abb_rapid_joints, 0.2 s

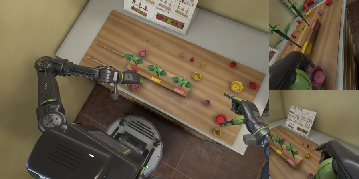R joints 82 88 -66 107 122 -62 9, 419 -318 277, -9 53 -84, 95 30 8, 72, tips 15 -12 123, 16 105 124, 6 44 74, -10 40 66, -22 39 60. L joints 62 53 -82 127 51 -54 28, 382 96 33, 0 -1 -100, -64 77 -1, 32, tips 15 -14 124, 15 -78 125, 7 -44 71, -10 -40 63, -21 -39 57. Torso joints 381. Base. Camera 231 -142 1017, 12 22 -97, 49 -86 -14
T_ROB_R: MoveAbsJ [82.4,88.2,-65.6,106.7,121.7,-62.1,8.6], vmax, fine, tool0;
T_ROB_R: g_MoveTo 71.8;
T_ROB_R: Set_thumb [15.1,-12.3,123.0];
T_ROB_R: Set_index [15.6,105.5,123.8];
T_ROB_R: Set_middle [5.9,43.6,74.3];
T_ROB_R: Set_ring [-10.2,40.5,65.9];
T_ROB_R: Set_little [-21.6,39.1,59.8];
T_ROB_L: MoveAbsJ [61.9,53.4,-82.1,127.1,51.3,-54.1,28.2], vmax, fine, tool0;
T_ROB_L: g_MoveTo 32.4;
T_ROB_L: Set_thumb [14.9,-13.6,124.2];
T_ROB_L: Set_index [14.9,-78.3,125.5];
T_ROB_L: Set_middle [6.5,-43.9,70.9];
T_ROB_L: Set_ring [-9.6,-40.2,63.0];
T_ROB_L: Set_little [-21.3,-39.4,57.0];
Set_torso [380.9];
Set_base [0.0,0.0,0.0];

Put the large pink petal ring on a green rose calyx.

T_ROB_R: g_MoveTo 71.7;
T_ROB_R: Set_thumb [14.9,-12.0,123.1];
T_ROB_R: Set_index [15.8,105.6,124.2];
T_ROB_R: Set_middle [5.9,43.6,74.2];
T_ROB_R: Set_ring [-10.2,39.8,66.0];
T_ROB_R: Set_little [-20.8,38.7,59.4];
T_ROB_L: g_MoveTo 17.9;
T_ROB_L: Set_thumb [15.0,-17.4,124.1];
T_ROB_L: Set_index [15.1,-74.6,125.3];
T_ROB_L: Set_middle [6.5,-43.9,69.9];
T_ROB_L: Set_ring [-9.6,-41.3,62.2];
T_ROB_L: Set_little [-20.6,-39.3,56.1];
Set_base [-0.1,0.2,0.0];
